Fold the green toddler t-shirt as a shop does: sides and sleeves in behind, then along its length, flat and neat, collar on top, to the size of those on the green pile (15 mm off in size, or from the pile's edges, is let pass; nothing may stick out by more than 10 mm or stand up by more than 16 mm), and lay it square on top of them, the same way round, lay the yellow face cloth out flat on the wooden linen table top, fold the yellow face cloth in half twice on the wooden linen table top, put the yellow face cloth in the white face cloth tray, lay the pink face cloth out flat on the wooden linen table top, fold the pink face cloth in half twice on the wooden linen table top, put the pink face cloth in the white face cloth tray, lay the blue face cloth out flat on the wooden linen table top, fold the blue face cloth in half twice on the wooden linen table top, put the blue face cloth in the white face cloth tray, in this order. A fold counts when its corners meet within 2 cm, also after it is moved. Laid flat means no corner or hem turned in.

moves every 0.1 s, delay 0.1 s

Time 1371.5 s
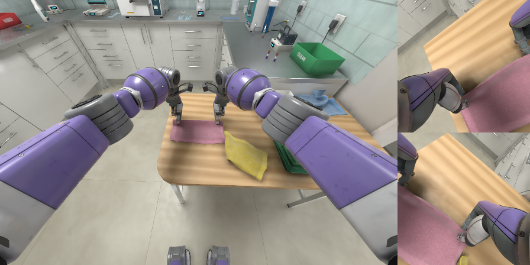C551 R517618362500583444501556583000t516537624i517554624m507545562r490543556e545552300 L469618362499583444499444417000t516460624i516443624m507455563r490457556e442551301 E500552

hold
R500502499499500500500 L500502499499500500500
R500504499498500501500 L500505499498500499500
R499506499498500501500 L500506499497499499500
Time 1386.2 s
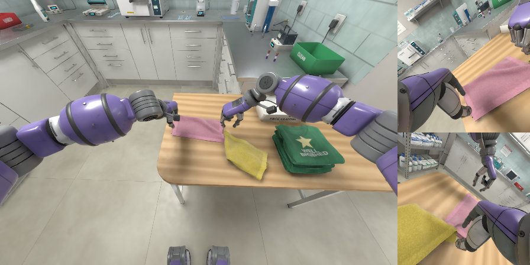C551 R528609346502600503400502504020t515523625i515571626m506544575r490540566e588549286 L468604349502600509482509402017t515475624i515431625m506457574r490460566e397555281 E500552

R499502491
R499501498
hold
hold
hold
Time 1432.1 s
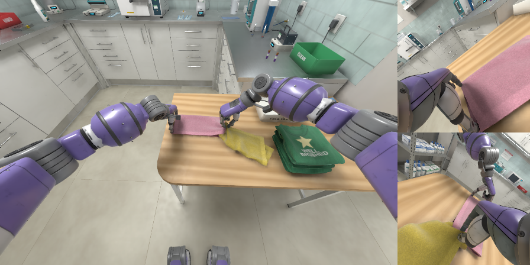C551 R526613351500600500400500500000t515537623i516555624m507545563r490543556e581552289 L463621364501600505487505401063t515506624i515400625m506456574r490460566e408566282 E500552

Lt501477500i501521500m500500497r500500497
Lt501485499i501513499m500500497r500500497
Lt501478495i502521494m500500497
Lt500486497i500514496m500500497r500500497
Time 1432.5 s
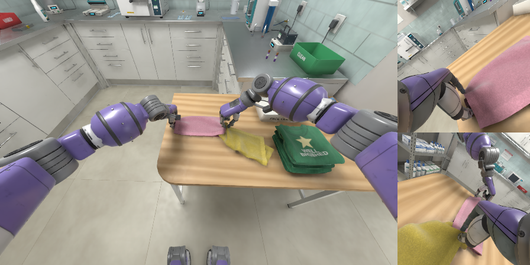C551 R526613351500600500400500500000t515537623i516555624m507545563r490543556e581552289 L463621364501600505487505401024t516479625i516426627m506456570r490460562e408566282 E500552

Lt500493498i500507498m500500497r500499497
Lt499502501i499497501m500500497
Lt499504502i499496502
Lm500499500r500499500
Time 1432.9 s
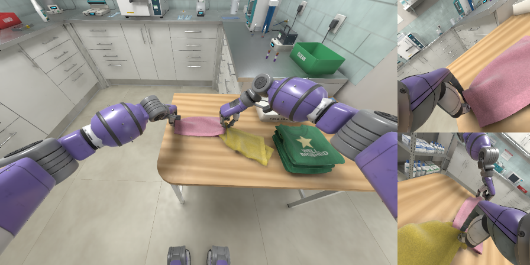C551 R526613351500600500400500500000t515537623i516555624m507545563r490543556e581552289 L463621364501600505487505401006t516468623i516437624m507456566r490459558e408567282 E500552

Lm500500502r500500502
Lm500500503r500500503
Lm500501504r500501503
Lr500501503
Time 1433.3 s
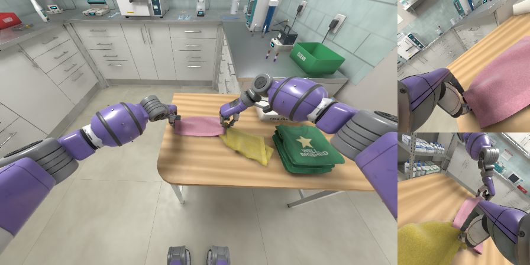C551 R526613351500600500400500500000t515537623i516555624m507545563r490543556e581552289 L463621364501600505487505401009t515470624i516435625m507456568r490459561e408566282 E500552

Lt500501500
L500500501t500504500i500497500m500500502r500500503
Lt500508501i500494501m500500502r500500503
Lt500509501i500493501m500500502r500500503
Lt500507500i499494500m500500502
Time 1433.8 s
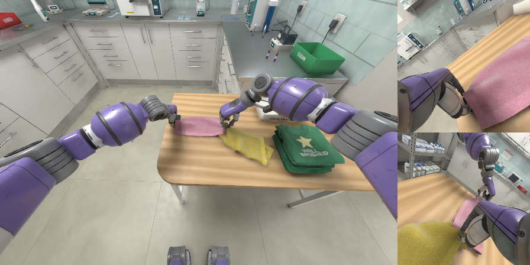C551 R526613351500600500400500500000t515537623i516555624m507545563r490543556e581552289 L463621364501600505487505401014t515473624i516432625m507457571r490460564e408566282 E500552

Lt500506500i499496500m500500502
hold
Li500499500
Lt500505500i500498500
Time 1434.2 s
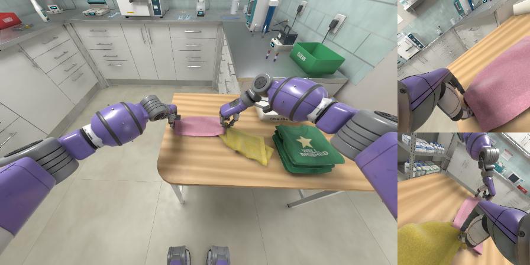C551 R526613351500600500400500500000t515537623i516555624m507545563r490543556e581552289 L463621364501600505487505401024t515480624i515426626m507457573r490460566e408566282 E500552

Lt500505500
Lt500505500
hold
Lt500506500i500496500
hold
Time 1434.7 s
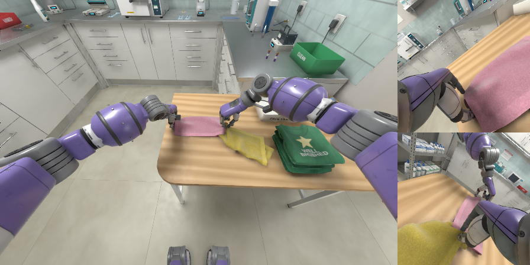C551 R526613351500600500400500500000t515537623i516555624m507545563r490543556e581552289 L463621364501600505487505401029t515485624i515425625m507457574r490460566e408566282 E500552

hold
Lt500502500
L500501501t500504500i500496500
hold
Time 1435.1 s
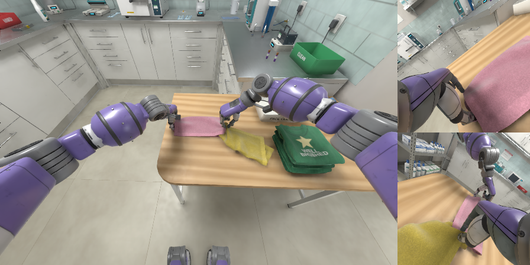C551 R526613351500600500400500500000t515537623i516555624m507545563r490543556e581552289 L463621364501600505487505401036t515489624i515420625m507457574r490460566e408566282 E500552

hold
hold
Lt501505500i500497500
hold
hold
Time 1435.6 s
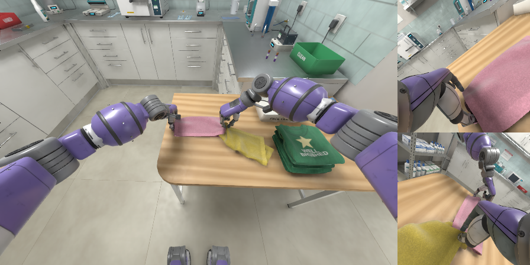C551 R526613351500600500400500500000t515537623i516555624m507545563r490543556e581552289 L463621364501600505487505401042t515493624i515416625m507457574r490460566e409566282 E500552

hold
Lt500505500i500496500
hold
L500500501
hold
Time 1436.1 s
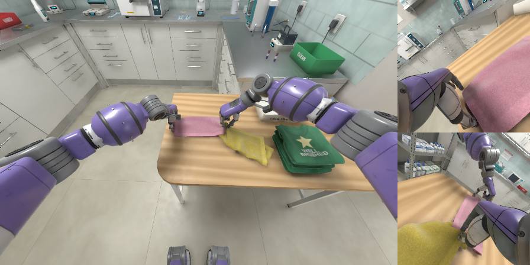C551 R526613351500600500400500500000t515537623i516555624m507545563r490543556e581552289 L463621364501600505487505401049t515498624i515412625m507457574r490460566e409566282 E500552

Lt500504500i500497500
hold
Lt500506499i500494500
hold
L499501501
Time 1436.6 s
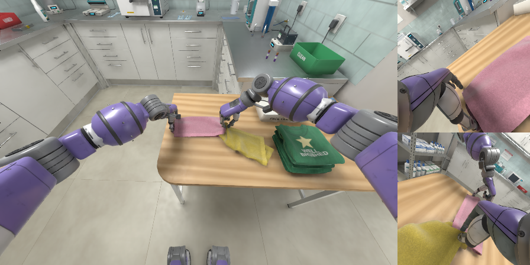C551 R526613351500600500400500500000t515537623i516555624m507545563r490543556e581552289 L463621365501600505487505401057t515503624i515406626m507457574r490460566e409566283 E500552

hold
Lt500504500i500497500
L500500500
hold
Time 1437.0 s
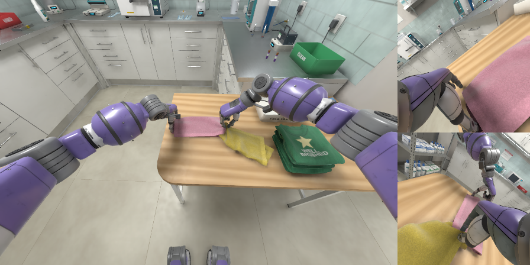C551 R526613351500600500400500500000t515537623i516555624m507545563r490543556e581552289 L463621365501600505487505401063t515508624i515402625m507457574r490460566e409566283 E500552

hold
Lt500503500i501497500
hold
hold
Lt500500499
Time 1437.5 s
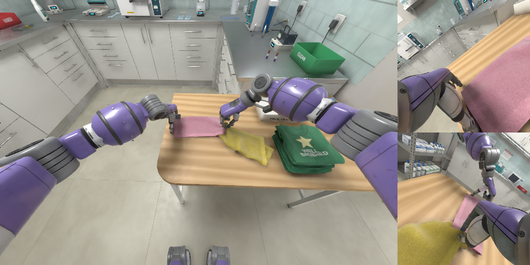C551 R526613351500600500400500500000t515537623i516555624m507545563r490543556e581552289 L463621365501600505487505401068t515511623i515399625m507457574r490460566e409566283 E500552

Lt500502499i500497499
L500500501
Lt500502499
Lt501500499
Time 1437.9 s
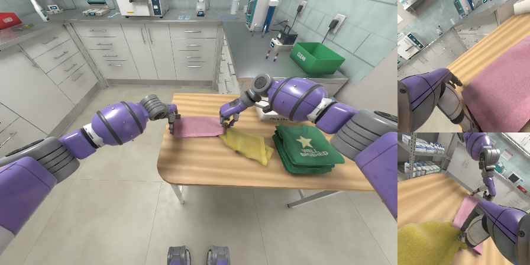C551 R526613351500600500400500500000t515537623i516555624m507545563r490543556e581552289 L463621365501600505487505401071t515512623i515397625m507457574r490460566e409566283 E500552

Lt501498500
Lt500498501
hold
hold
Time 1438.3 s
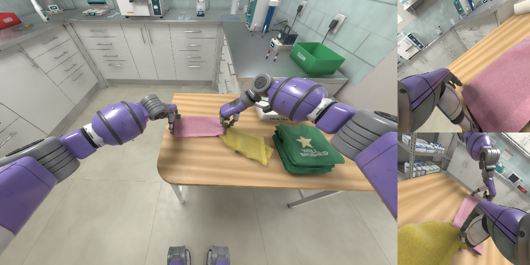C551 R526613351500600500400500500000t515537623i516555624m507545563r490543556e581552289 L463621365501600505487505401070t516511623i515397625m507457574r490460566e409566283 E500552

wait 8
Lt500499500
hold
Lt500497500
Lt500496500
hold
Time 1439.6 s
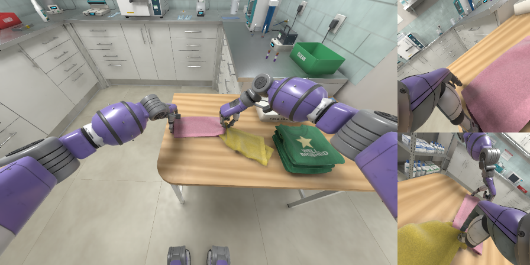C551 R526613351500600500400500500000t515537623i516555624m507545563r490543556e581552289 L463621365501600505487505401067t515509623i515397625m507457574r490460566e409566283 E500552

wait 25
Lt501500500
hold
hold
hold
Lt500498502
Lt500500501i500498499
Lt500501500
Lt500502499
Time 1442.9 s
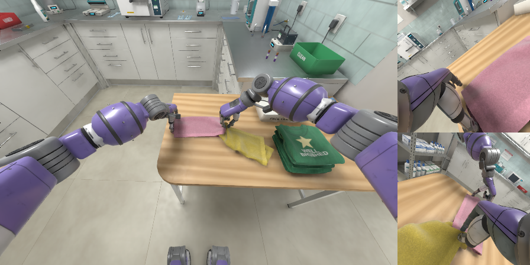C551 R526613351500600500400500500000t515537623i516555624m507545563r490543556e581552289 L463621365501600505487505401064t516506624i515397625m507457574r490460566e409566283 E500552

Li500496499
hold
hold
hold
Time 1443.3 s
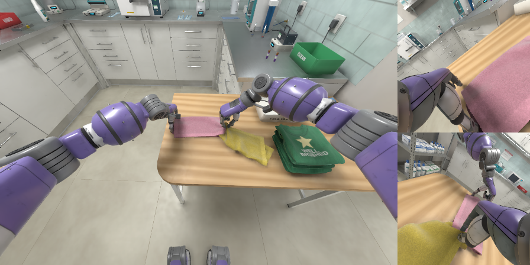C551 R526613351500600500400500500000t515537623i516555624m507545563r490543556e581552289 L463621365501600505487505401066t516508623i515397625m507457574r490460566e409566283 E500552

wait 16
Lt499500500
hold
hold
hold
hold
hold
hold
Lt500500499
hold
hold
Lt500502501
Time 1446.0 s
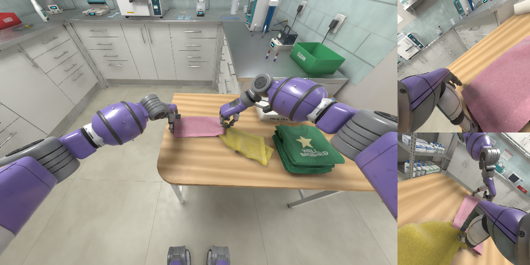C551 R526613351500600500400500500000t515537623i516555624m507545563r490543556e581552289 L463621365501600505487505401067t515508622i515396624m507457574r490460566e409566283 E500552

Lt500503501
hold
Lt500503500
hold
Lt500502499
